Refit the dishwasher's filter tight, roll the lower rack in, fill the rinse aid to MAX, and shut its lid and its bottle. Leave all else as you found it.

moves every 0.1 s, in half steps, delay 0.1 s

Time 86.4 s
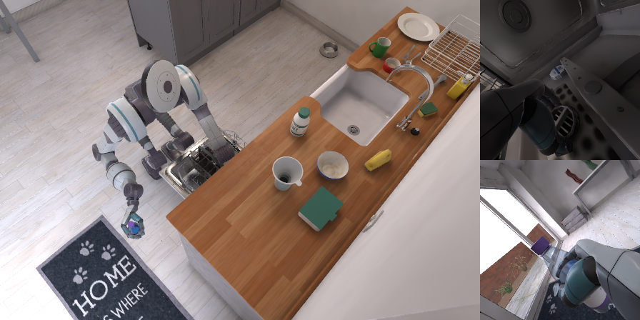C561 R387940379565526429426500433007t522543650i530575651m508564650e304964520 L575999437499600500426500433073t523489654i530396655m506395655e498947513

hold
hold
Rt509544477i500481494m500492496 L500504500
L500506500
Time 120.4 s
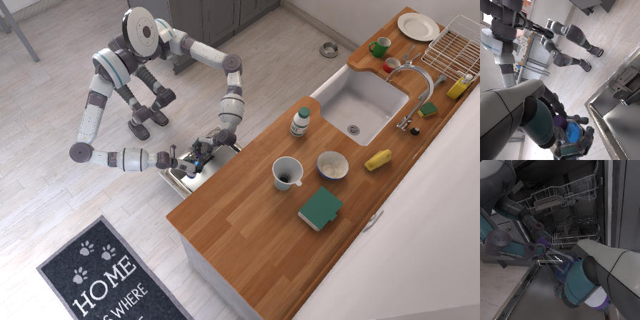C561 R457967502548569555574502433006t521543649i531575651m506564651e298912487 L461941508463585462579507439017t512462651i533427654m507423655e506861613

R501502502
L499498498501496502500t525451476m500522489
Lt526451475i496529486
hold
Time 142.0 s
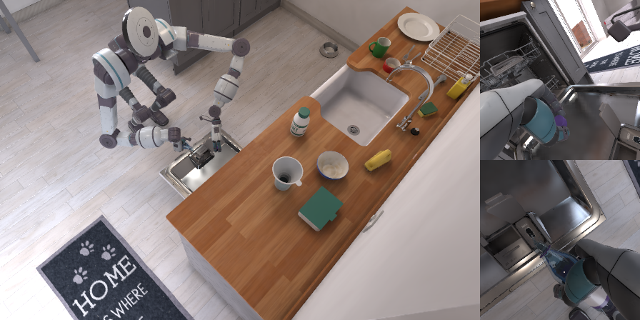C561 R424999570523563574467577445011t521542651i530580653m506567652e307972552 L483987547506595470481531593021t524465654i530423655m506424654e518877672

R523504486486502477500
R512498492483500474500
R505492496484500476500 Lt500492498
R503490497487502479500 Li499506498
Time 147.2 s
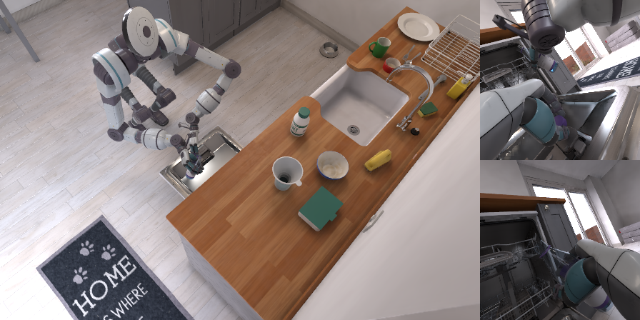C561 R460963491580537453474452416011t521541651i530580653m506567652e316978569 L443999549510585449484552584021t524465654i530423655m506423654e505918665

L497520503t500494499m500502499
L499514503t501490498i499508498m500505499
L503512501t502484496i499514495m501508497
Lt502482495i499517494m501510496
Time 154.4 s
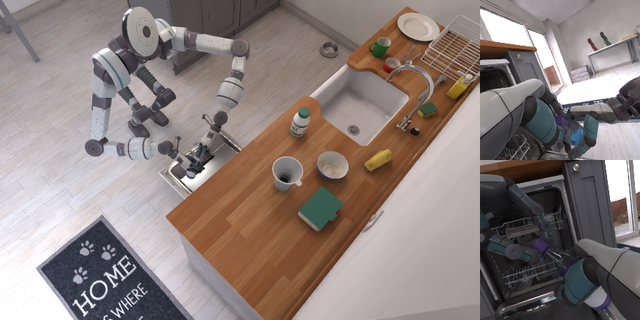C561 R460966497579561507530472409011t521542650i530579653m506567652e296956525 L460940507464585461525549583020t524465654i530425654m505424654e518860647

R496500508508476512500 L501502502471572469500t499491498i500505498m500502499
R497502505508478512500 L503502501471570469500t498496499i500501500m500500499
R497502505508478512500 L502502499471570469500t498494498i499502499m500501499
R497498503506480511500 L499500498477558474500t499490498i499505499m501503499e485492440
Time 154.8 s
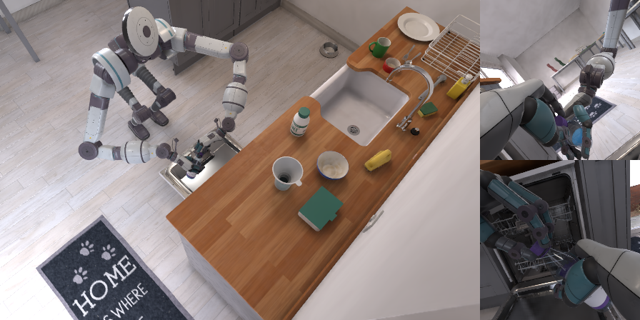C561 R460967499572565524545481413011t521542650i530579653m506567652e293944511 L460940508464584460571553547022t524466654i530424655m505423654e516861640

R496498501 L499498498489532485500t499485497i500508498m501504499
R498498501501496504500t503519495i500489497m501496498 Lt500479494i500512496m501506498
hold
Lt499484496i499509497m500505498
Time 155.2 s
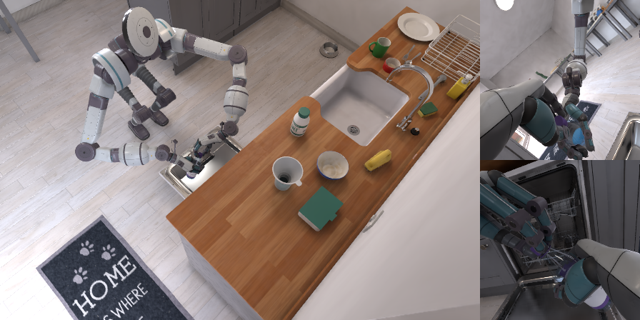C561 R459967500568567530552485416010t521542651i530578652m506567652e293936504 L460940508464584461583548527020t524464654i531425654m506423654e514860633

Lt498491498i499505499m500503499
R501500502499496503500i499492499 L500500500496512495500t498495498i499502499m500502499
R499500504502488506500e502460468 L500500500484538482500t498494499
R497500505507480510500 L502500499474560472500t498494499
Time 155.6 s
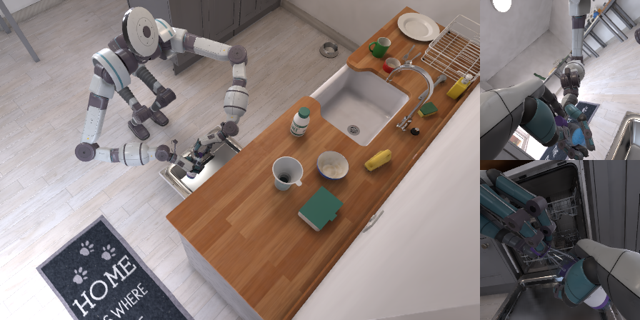C561 R459967500567567532554486417011t521542651i530579652m507566652e293935503 L460940508463585461586547521021t524466654i530424654m505423654e514860632

R495500504508478512500 L501502497471570467500t499491498i500505499m500503499
R495500504507478510500i500489498 L501502497473566469500t499484496i500509497m500505498
R495500504507480508500 L499500498478556471500t500481495i500511497m501506498
R496498501504486507500 L499498498485540480500t499483495
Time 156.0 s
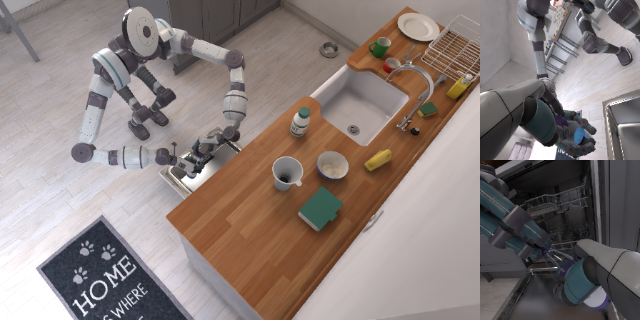C561 R458967502557568546566495425011t522541651i530580653m507566652e295922493 L461941508463584460592527471020t525464654i530424654m505424654e510859621

L499498498493522490500t497485496
Lt494487496i499509497m500504498
Lt493489497i499508497m500503499
Lt492491497i499507497
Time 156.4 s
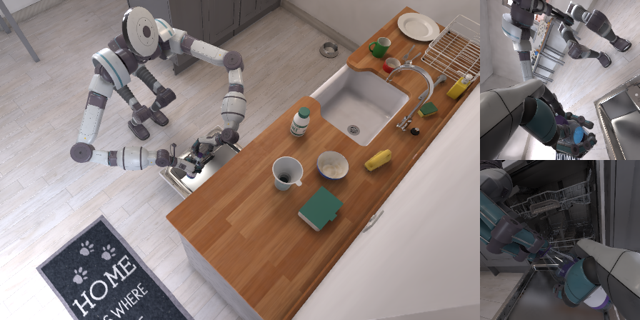C561 R457967502554569549569498428011t521541651i530579653m507566652e296917490 L461941508463584461589520458019t528464653i530423655m505424654e508857616

L500498500t496495499i500504499m500501500
Lt500499500i500501500m500501500
L501498502500498500500t501500500i501500501m501500500
R500498500498500501500 L500498500503496501500t500501500i500499500m500499500
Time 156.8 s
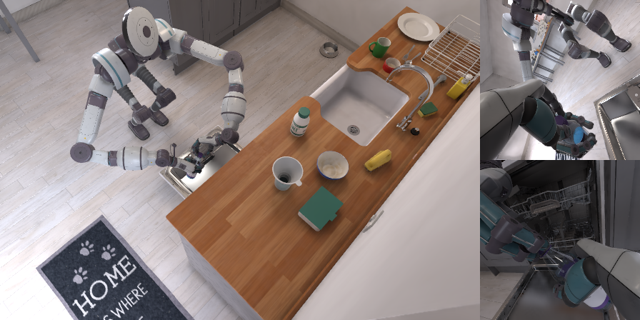C561 R457967502554569549569498428011t521541651i530579653m507566652e296917490 L461941508463584461589519458021t529465654i530422655m505424654e508857616

R500498500498502501500 L500498500503494501500
L500500500t499501500i500499500m500498500
Lt499504500i500495500m500495500
Lt496508500i500490500m500491500
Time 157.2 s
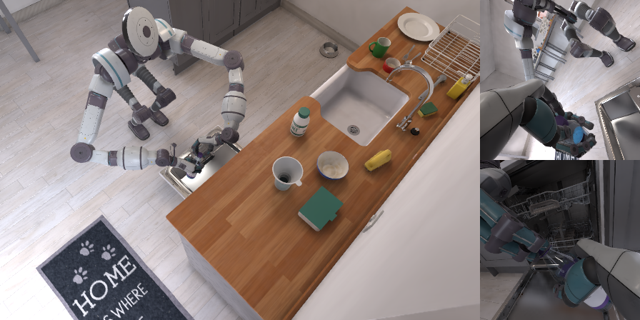C561 R457967502554569548568498427011t521541651i530579653m507566652e296918490 L461941508464585461590521461025t529466654i530421655m505422654e508857617

Lt495506500i500493500
Lt495502500
Lt496493500i499505500m501504500
L500500500500502500500t497492500i499507500
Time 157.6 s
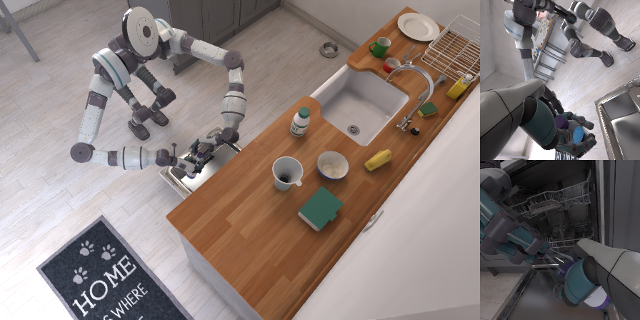C561 R457967502554569548568498427011t521541651i530579653m507566652e296918490 L461941508464585461590521461038t523472654i530413655m505414654e508857617

Lt499492499i500507499m500505500
L500500500497504499500t500498499i500507499m500505500
Li500506500m500505500
L500498500499504498500i500499500m500505500e497490497
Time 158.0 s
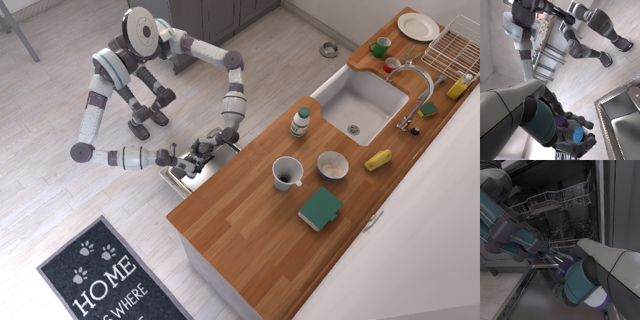C561 R457967502554569548568497427011t521541651i530579653m507566652e296918490 L461941508463584461589520459025t522466653i530421655m506421655e508857617

Lt500499500i500499500m500505500e496488495
Lt500497499i500503499m500501499
R500500500 Lt502477494i500517495m500507497
Lt503463486i499526490m501511494
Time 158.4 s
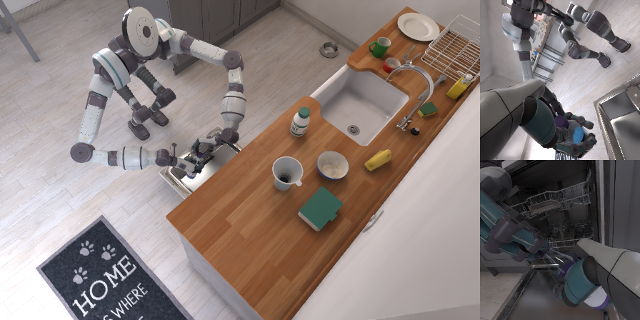C561 R457967502554569548568498427011t521541651i530579653m507566652e296918490 L461941508463585461589519458023t522467653i530422655m506424655e507856616

Lt504462486i499525491m501512495
R500500500500498500500t504528490i500484495m500494498 L500500500497504499500t504462485i499526490m501513495
R499500503501494504500t507543480i500474490m500489495 L500500500493516492500t504461484i499527489m500513494
R499500503504490505500t507544478i499474489m500488494e510464478 L499500498488526487500t504460483i499528488m501514494
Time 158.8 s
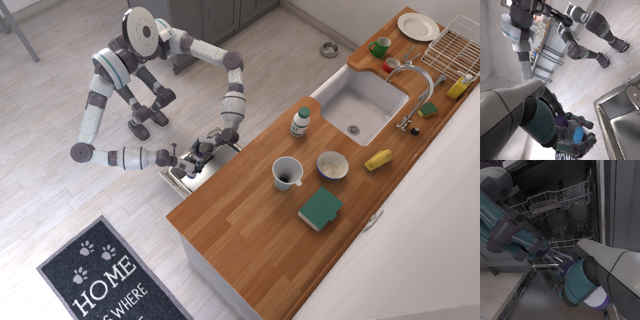C561 R457967502553569549569498428009t521542650i530577652m507566652e296917490 L461941508463585461588518456020t522464653i530423655m506425654e507856615

R496498501504488505500i499477492 L499498496484532484500t504455480i500532486m501515493
R496498501504486507500t507541480i499481494 L499498498484536484500t503451476i501536484m501515493
R497498503504486507500 L502498499486538481500i500536483
R499498503502488508500 L504498499486536481500t498451476
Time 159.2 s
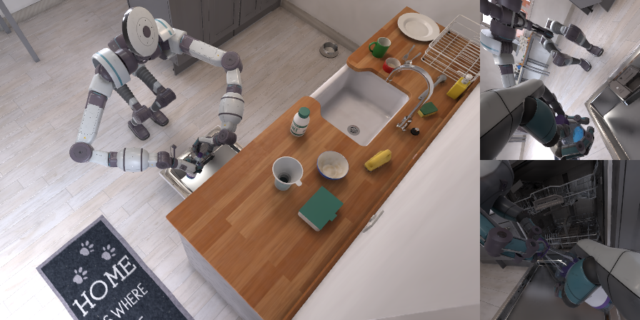C561 R457967503547569556575503434005t521543650i531574650m506564650e298910486 L461941508463584461576504435017t529462653i530422655m505428653e505854611

R498500501502490506500 L501500497486532483500t496453477
R496500501504490505500 L499498498489526487500
L500498500493516492500t493454477i498537482
hold
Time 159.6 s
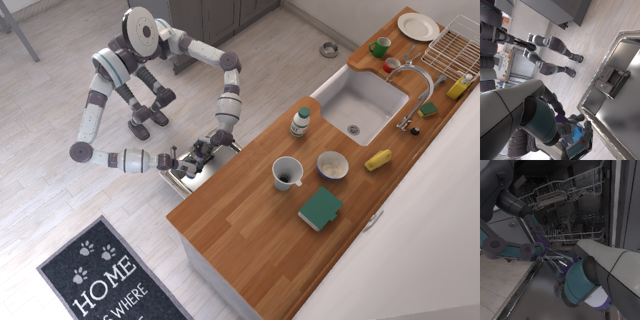C561 R456967503541568560579507439005t521543650i530574650m506564650e300906483 L461941508463584462562491422015t532461652i531422655m504430653e503851608

Lt491454477i498538482
hold
L502498499497504497500t489454477
R501500502501494502500e506488494 L502498499494510494500
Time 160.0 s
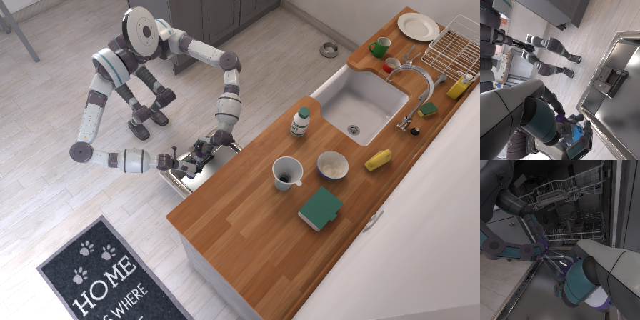C561 R456967503541569560579507438005t521543650i530574650m506564650e301906483 L461941508463584461561491421015t532461652i531422655m504430653e503851607

R499498503501492504500e508486493 L502500499493516492500
R499498503 Lt488454476
Rt506543479m501491496 L500500500
Lt486455476
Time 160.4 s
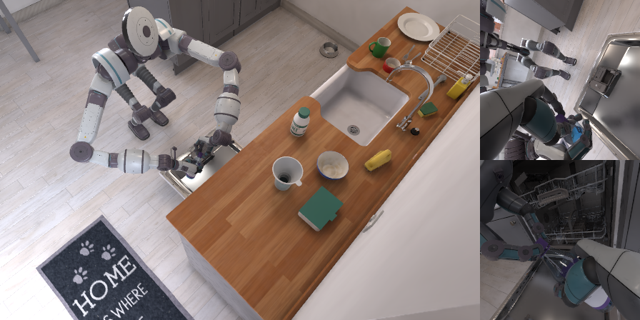C561 R456967503539569561580508440005t522543650i530574650m506564650e301904483 L462941508463585461556487418015t532461652i531422655m504429653e502850607

hold
L500498500497506497500
R499498503501494502500 L502498499494512494500t485455477
R499500503503492503500 L502500499493516492500
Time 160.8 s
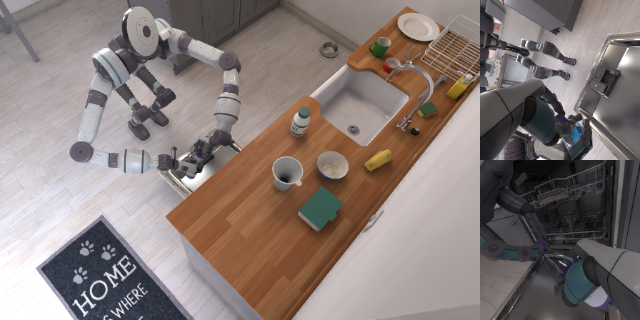C561 R456967503539569561580508440005t521543650i530574650m506564650e301904483 L462941508463584462554486417015t531460652i531422655m504429653e502850607

hold
L500500500496506495500
L500498500497504497500m503514493
hold
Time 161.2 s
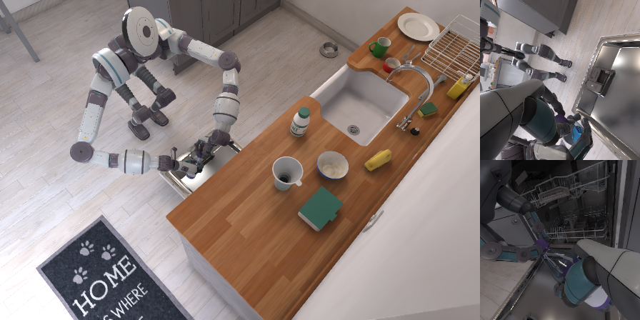C561 R456967503537568563581509442005t521543650i530574650m506564650e302904482 L462941508463585461550483415015t530460652i531422655m504428653e502849606

L502500499497506497500
R499500503501494504500 L502500499494512494500
R499498503501492504500 L502500499493518492500e494484494
R499498503 L502498499493514492500
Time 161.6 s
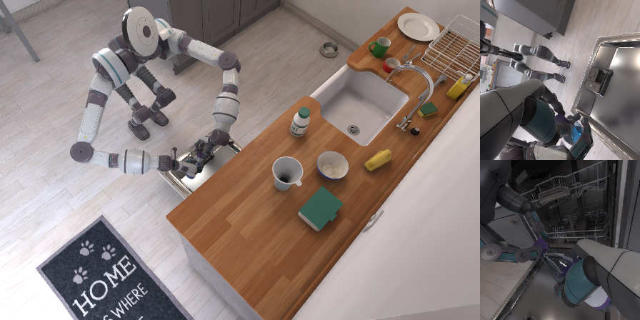C561 R456967503536568563581510443005t521543650i530574650m506563650e302904482 L462941508463584461545480413015t531460652i531421655m505429653e501848606

Ri499482495 L502500499496508495500
R499498503501494502500
Re505494496
hold
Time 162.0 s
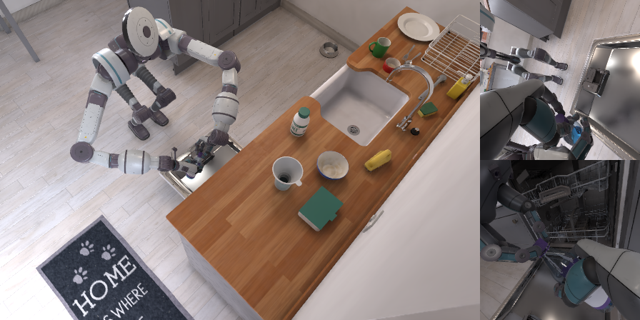C561 R455967503536568564582510443006t521543650i530575651m506563650e302904482 L462941508463585462544479412015t531460652i531421655m505429653e501847605

Ri499480493
R501500502500498500500 L502498499499498498500t491468487i499527489m502508496
R500500500497502499500 L500498500506484506500t497492498i500507498m501502499
R500500500497506497500 L501498502510474512500t499500500i499500500m500499500
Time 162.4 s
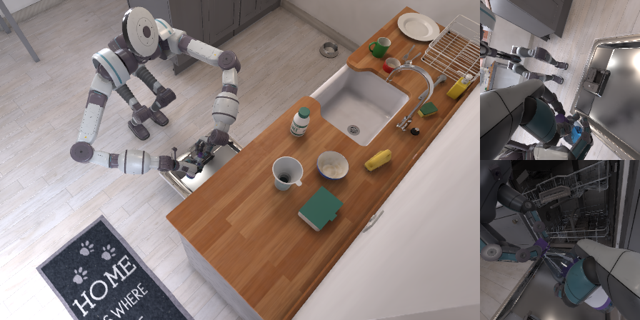C561 R456967503537568563581510443005t521543650i529574650m506563650e302903482 L462941508463585462546481413016t532461652i532421655m505429653e501847605

R500500500497504499500 L503500503507482508500t498500500i499499500
Lt499500500i499499500
L500498500500500500500t499500499m500500499
Rt507543478i501482495 L501496502t499503499i500497499m500497499
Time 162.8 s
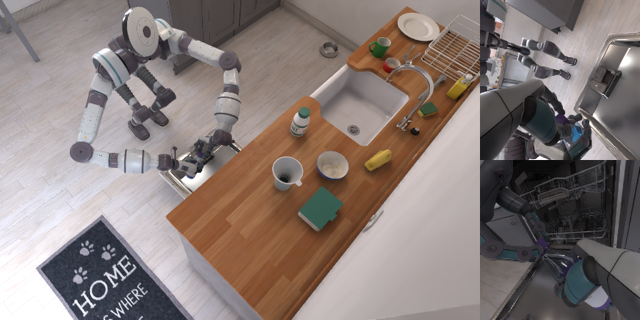C561 R456967503539569561580509440005t521543650i529574650m506563650e302904482 L462941508463585461556487418020t532463653i531418656m504426654e502850607

L503492503t495507500i499494499m500490500
L506484506t492511500i499492498m501485500
L510476512t493511501i499490499m501483501
L514468517t495510501i500492500
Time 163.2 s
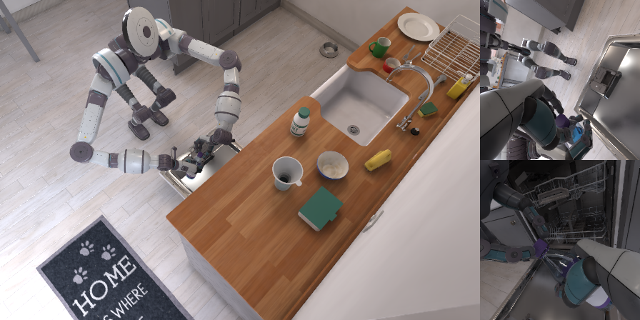C561 R456967503539569562580508441005t520543649i531574650m506563650e302904482 L463938509463585461556487418039t525471653i530411654m505414654e503848608

L519458519t497510501i500492501m501491501e508468525
R499492496499500498500 L519458527501496502500i500494500m500494500
R491470486504504492500 L514474544504486507500i500497500m500496500
R482444470508510487500e460474500 L513498567509474514500
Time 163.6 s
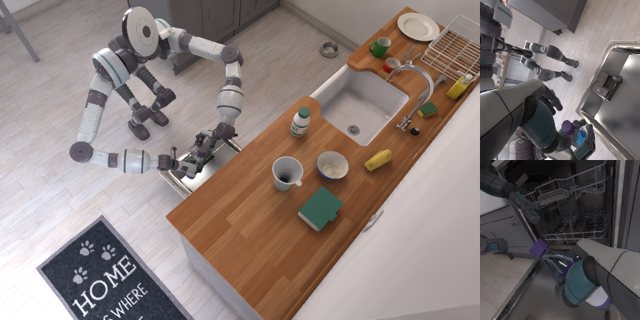C561 R455966503540568562580508440005t520543649i531574650m506563650e301904482 L466931514464585461558488420060t522482654i530401655m506402654e505843613

R477416453509520476500e439468505 L513508593515462520500
R474396445507528470500e429480514 L515510613516452524500
R474390445507530470500e426498524 L516512623519448526500
R475390447509530474500e436512529 L516510623519446527500
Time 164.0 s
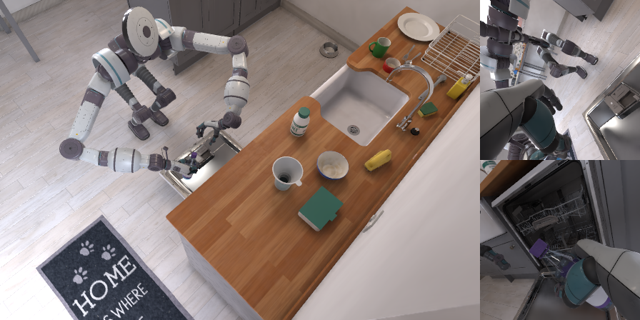C561 R451947493559556558570498429005t520543649i531574650m506563650e290899484 L469932533464584459580504440062t521483654i530401655m505401654e513844634

R478394450508530479500t509543479e445524532 L514512617517448528500
R480396452508530481500e458538534 L513512613517448528500
R483398453508534481500e468552538 L510512612517448528500
R483402453509536482500e479564540 L510512610517448528500
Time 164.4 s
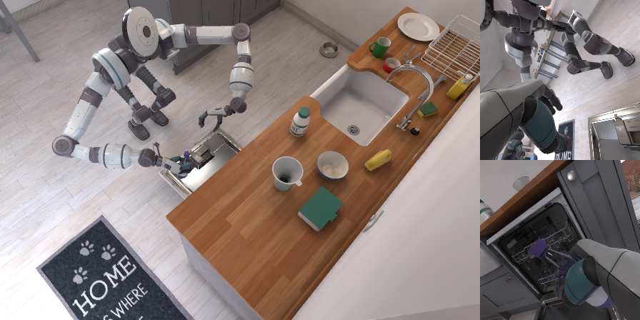C561 R448925482578543546553493416005t520543650i531574650m506563650e278902490 L472934557466583456593526476062t521483654i530401655m505401654e519848667

R480398452509538482500e491568538 L510512612517446528500
R480392450511540482500e506568532 L512512618517444528500
R480392450512540484500t510544478e519558521 L511514620515444529500
R482394451510538486500e531546511 L507514615515444529500
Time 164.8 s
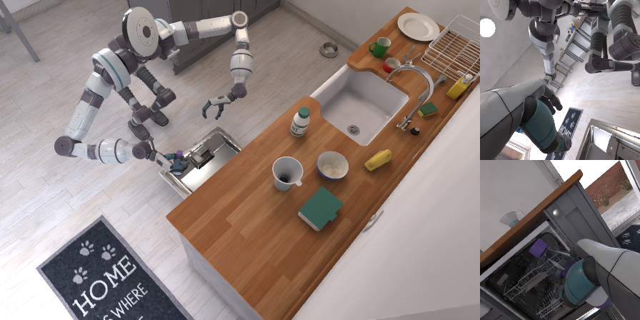C561 R444903471592529525528495404005t520543649i531574650m506563650e276914497 L474937580468582453588544517062t521483654i530401655m505401654e515853702

R486408456509532489500e537532503 L507514609513448527500
R491428465508524491500e534520495 L508512604512452524500
R493448473505516494500e527512493 L507512603512454524500
R498470486503510497500e518508496 L506512603511454522500
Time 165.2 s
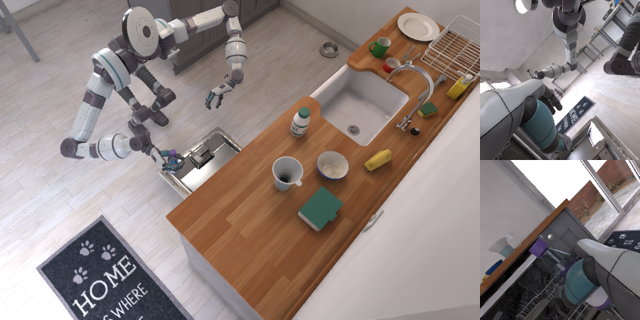C561 R441885462597521508509500400005t521543650i531574650m506563650e281920497 L476939603472582450566555551062t521483654i530401655m505401654e498861736

Re508504499 L506512605509454522500e374526626
R500498500 L507512594508460518500
L508512584509466516500
L504506553506478511500
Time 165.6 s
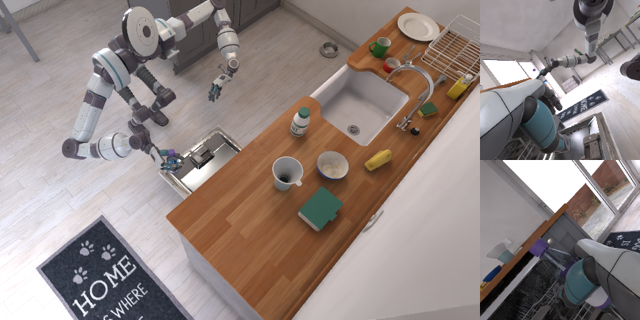C561 R441883461598520506506501400005t521543650i531574650m506563650e283921497 L477942622476582447539558572062t521483654i530401655m505401654e475867761

L501500516501492504500
hold
hold
L500500500
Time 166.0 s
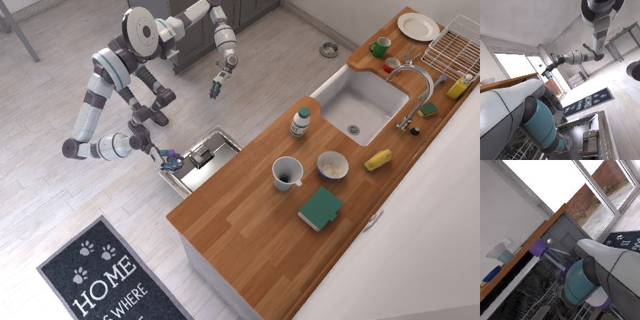C561 R441883461598520505506500400005t521543650i531574650m506563650e283921497 L478942626477581447532558575062t521483654i530401655m505401654e466867768

R501494502e505506503 L501498502e502492499
R500488500e514516510 L500490500e509472495
R500478500e521520519 L500480500e515454493
R498470501e522510522 L498472501e514446491
